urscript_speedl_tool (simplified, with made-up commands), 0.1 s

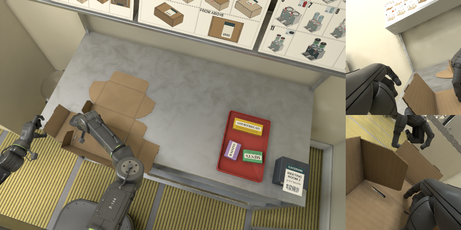R -399 1096 391, 0 100 1, -91 0 42, 47, tips 13 -1 104, 13 80 105, 5 37 63, -8 34 56, -18 33 50. L -539 1046 389, 40 71 57, 10 59 -80, 28, tips 14 -11 90, 13 -68 92, 6 -37 63, -8 -34 56, -18 -33 50. Base. Camera 1829, 2 92 39, 100 -2 0

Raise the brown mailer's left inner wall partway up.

right: speedl(in_tool([0.000, 0.000, 0.000, 0.00, 0.00, 0.00]), a=5)
right: rq_move(155)
right: set_thumb([0.000, 0.000, 0.000])
right: set_index([0.000, 0.000, 0.000])
right: set_middle([0.000, 0.000, 0.000])
right: set_ring([0.000, 0.000, 0.000])
right: set_little([0.000, 0.000, 0.000])
left: speedl(in_tool([-0.069, 0.020, 0.036, 0.00, 0.00, 0.00]), a=5)
left: rq_move(163)
left: set_thumb([0.000, 0.000, 0.000])
left: set_index([0.000, 0.000, 0.000])
left: set_middle([0.000, 0.000, 0.000])
left: set_ring([0.000, 0.000, 0.000])
left: set_little([0.000, 0.000, 0.000])
set_base([0.000, 0.000, 0.00])
